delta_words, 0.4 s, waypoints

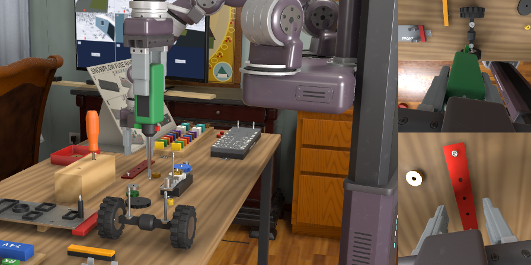R -163 408 1546, 0 100 0, -96 0 27, 55. L -87 147 1021, 0 100 0, 44 0 90, 46. Base. Camera 461, 0 22 98, 100 -2 0

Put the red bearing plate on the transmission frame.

R down 42 tipaway 0 L up 1 close 10 B500500500
